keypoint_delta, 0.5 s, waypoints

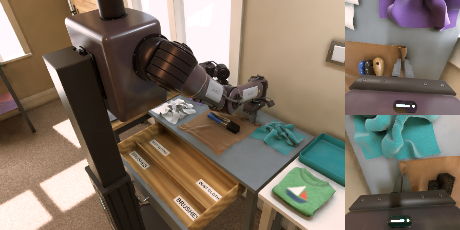R 322 797 984, 0 100 0, -79 0 -61, 3. L 187 797 1124, 0 100 -1, 79 0 62, 8. Base. Camera 1613, -6 59 80, 100 10 0

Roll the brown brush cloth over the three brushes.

R500500500504500504497500498 L500501501495499496504499503 B500500500
